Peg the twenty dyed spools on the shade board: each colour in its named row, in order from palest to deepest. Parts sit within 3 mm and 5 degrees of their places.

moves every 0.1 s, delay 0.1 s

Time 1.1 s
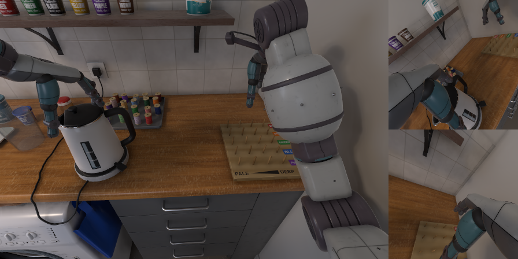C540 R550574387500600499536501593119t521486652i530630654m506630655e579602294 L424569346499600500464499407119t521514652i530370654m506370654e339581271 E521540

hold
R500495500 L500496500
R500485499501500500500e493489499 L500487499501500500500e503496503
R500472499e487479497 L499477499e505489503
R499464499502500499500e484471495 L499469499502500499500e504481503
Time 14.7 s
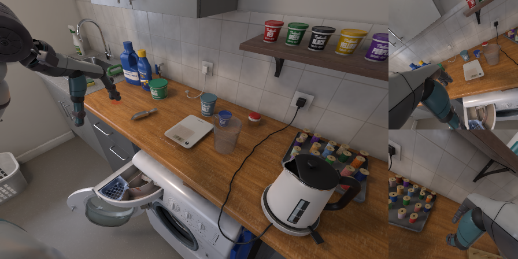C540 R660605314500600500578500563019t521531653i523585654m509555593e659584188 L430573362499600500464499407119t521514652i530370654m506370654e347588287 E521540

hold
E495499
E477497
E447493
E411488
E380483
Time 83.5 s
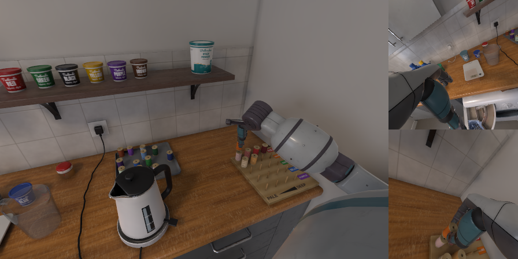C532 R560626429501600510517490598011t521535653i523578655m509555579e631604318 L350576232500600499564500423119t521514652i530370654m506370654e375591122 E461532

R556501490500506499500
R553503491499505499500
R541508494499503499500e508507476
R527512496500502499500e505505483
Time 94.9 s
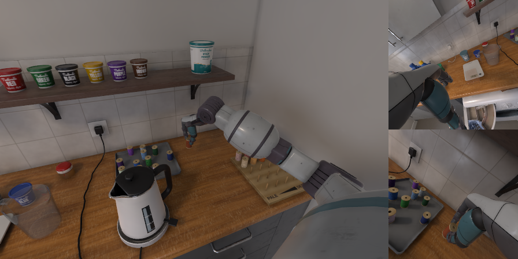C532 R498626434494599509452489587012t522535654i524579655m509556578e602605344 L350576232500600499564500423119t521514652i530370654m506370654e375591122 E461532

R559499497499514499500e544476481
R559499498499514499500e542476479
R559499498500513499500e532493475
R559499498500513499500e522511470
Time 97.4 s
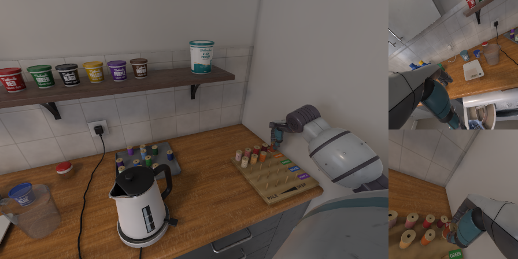C532 R599629429501600510515490598012t522535654i524579655m509556578e638612297 L350576232500600499564499423119t521514652i530370654m506370654e375591122 E461532

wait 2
R500501500
R500503500
R500505500
R500506500t502512497
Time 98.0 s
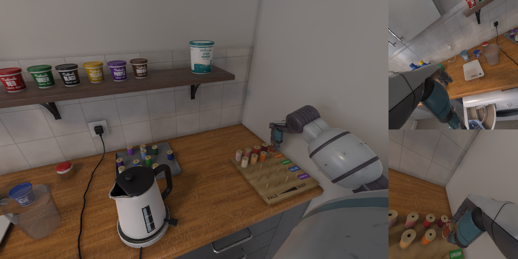C532 R599630429501600510515490598012t522535654i524579655m509556578e637613297 L350576232500600499564499423119t521514652i530370654m506370654e375591122 E461532

R500505500
hold
hold
hold
hold
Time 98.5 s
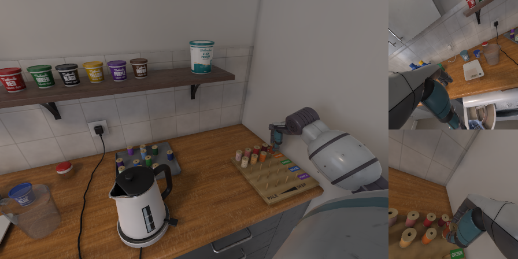C532 R599632429501600510515490598011t523535654i524579655m509556578e637613297 L350576232500600499564499423119t521514652i530370654m506370654e375591122 E461532

hold
R500499500
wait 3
R500510500t501506499i501494499
R500520500t500499500i500499500
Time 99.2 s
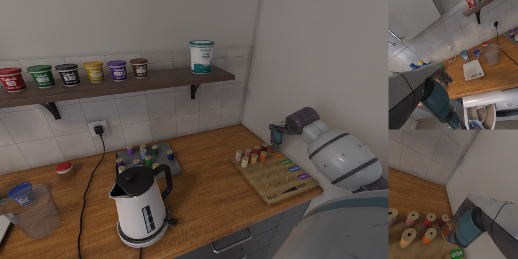C532 R599632430501600510515490598012t523535654i524579655m509556578e637614296 L350576232500600499564499423119t521514652i530370654m506370654e375591122 E461532

R500525500i500501500
R500520501
R500512501t500499500i500501500
R500505500i500501500
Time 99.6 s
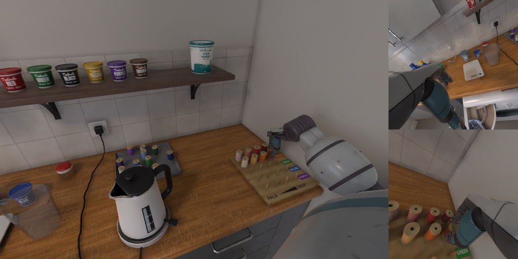C532 R599640430501600509515491598014t523533654i523580656m509556578e636616295 L350576232500600499564499423119t521514652i530370654m506370654e375591122 E461532

Rt500495500i499505500m500500501
Rt499495499i499506499m500499506
Rt499497499i499504499m500499507
Rt499501499m500500507
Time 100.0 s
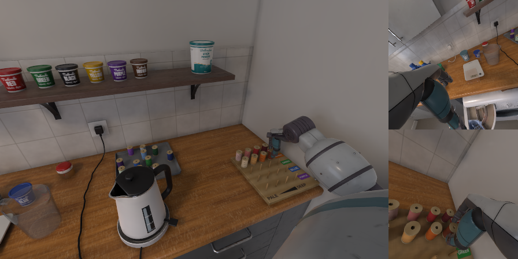C532 R599641430501600510515490598021t522529653i523585655m509555582e636617294 L350576232500600499564499423119t521514652i530370654m506370654e375591122 E461532

R500496500t499502500m499500507
R499483500m500500503
R494470499500499500500m500500503e505488508
R479470497500497500500m500500503e504488511
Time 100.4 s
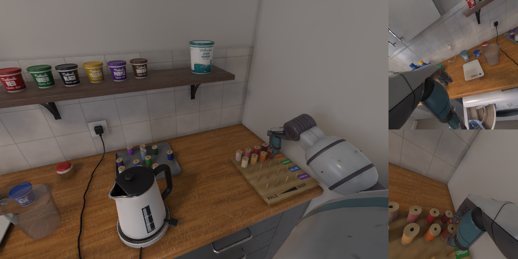C532 R598637429501600510515490598019t521530653i522586655m509555589e636616295 L350576232500600499564499423119t521514652i530370654m506370654e375591121 E461532

R463479494500494500500e501491512
R451492492500490500500e498496511
R445496492500487501500m500500502e497497511
R443501492500485501500e497496512
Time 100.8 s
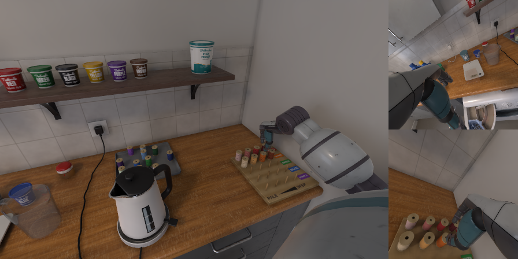C532 R583629427500599510505490599019t521531653i522586655m509555591e637613299 L350576232500600499564499423119t521514652i530370654m506370654e375591122 E461532

R443502491500484501500
R442501491501483502500
R442501491501481502500
R443501492500480502500
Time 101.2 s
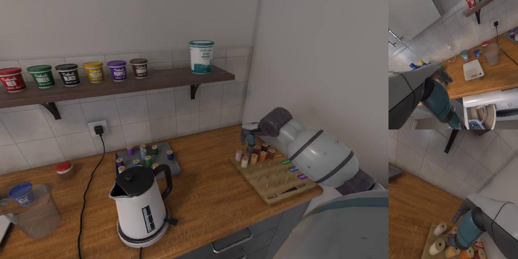C532 R557630423497599511480489597019t521531653i522586655m509555593e634610306 L350576232500600499564499423119t521514652i530370654m506370654e375591122 E461532

R444501492500480502500
R446501492500480502500
R447501492501479502500
R449500493501479503500
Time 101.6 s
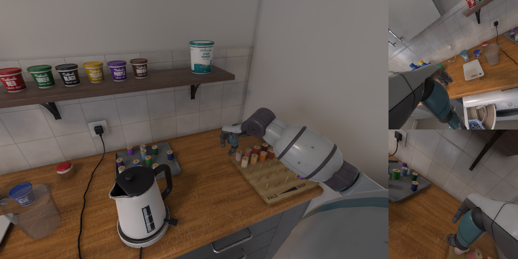C532 R537630420494599510457488589019t521531653i522586655m509555593e633607313 L350576232500600499564499423119t521514652i530370654m506370654e375591122 E461532

R449501493501480503500
R450501493500480502500
R450501493500479502500
R451501494500479502500
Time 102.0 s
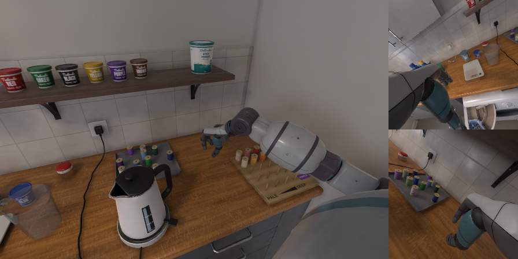C532 R517630417490599508434487574019t521531653i522586655m509555593e629602323 L350576232500600499564499423119t521514652i530370654m506370654e375591122 E461532

R450501493501480503500
R450500494501480503500
R450501493500480502500
R449501494500480502500
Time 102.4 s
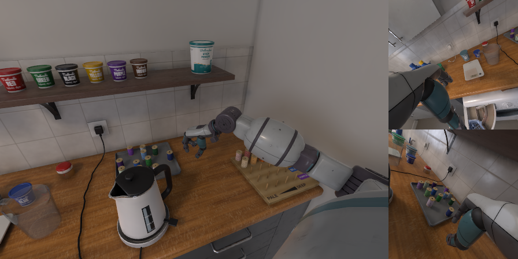C532 R496630414486599506416485552019t521531653i522586655m509555593e620601333 L350576232500600499564499423119t521514652i530370654m506370654e375591122 E461532

R448500493501480502500
R447500493501479502500
R446500493501480502500
R444501493500480502500
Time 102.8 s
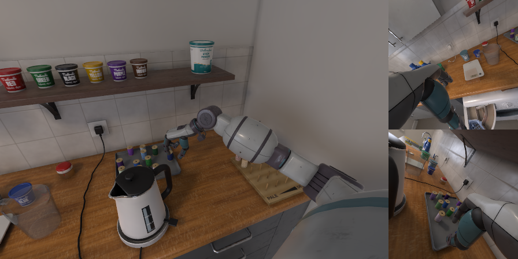C532 R473631411483598502404483523019t521531653i522586655m509555593e597609344 L350576232500600499564499423119t521514652i530370654m506370654e375590122 E461532

R443501492500481501500
R442500492501481501500
R442500492501482501500
R442500492501484501500
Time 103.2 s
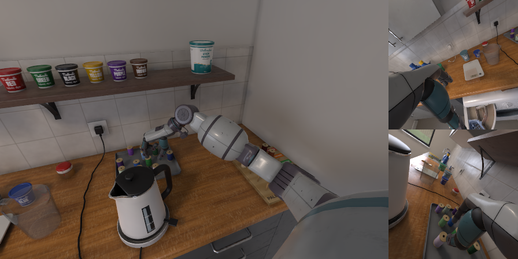C532 R449631408481598497402481496019t521531653i522586655m509555593e573613352 L350576232500600499564499423119t521514652i530370654m506370654e375591121 E461532

R443501492501486501500
R444502492501487501500
R448505493500489501500
R460509494500492501500
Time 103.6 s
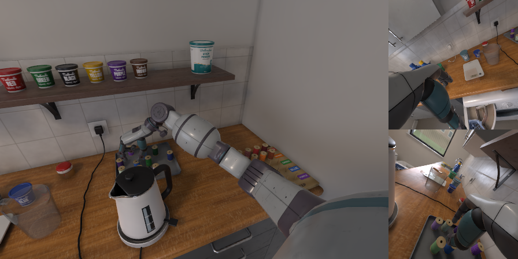C532 R429632405481598495404480480019t521531653i522586655m509555593e555613355 L350576232500600499564499423119t521514652i530370654m506370654e375591122 E461532

R475512496501496500500
R489509498
hold
R501499500500500501500
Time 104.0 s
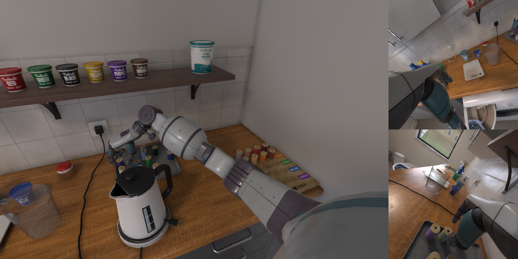C532 R420636403482598494405481474019t521531653i522586655m509555593e543613355 L350576232500600499564499423119t521514652i530370654m506370654e375591122 E461532

hold
hold
R498502500
R496506500
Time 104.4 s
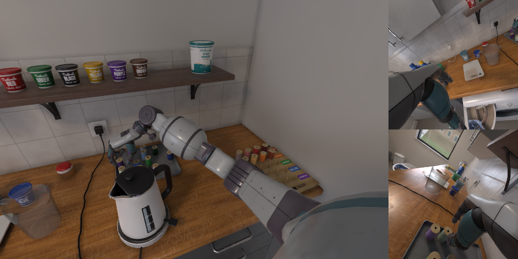C532 R420635403481598494406480474019t521531653i522586655m509555593e543613355 L350576232500600499564499423119t521514652i530370654m506370654e375591122 E461532

R496512499
R498518499
R500519499
R500517500
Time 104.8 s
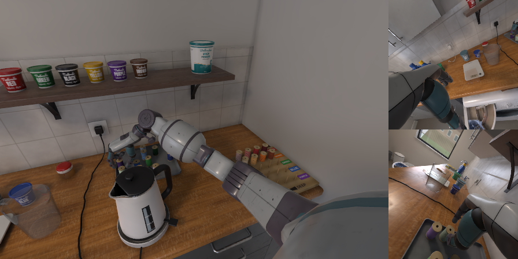C532 R419641403481598494405480474019t521531653i522586655m509555593e542615354 L350576232500600499564499423119t521514652i530370654m506370654e375591122 E461532

R500510500
hold
hold
hold
Rt500503500i500496500
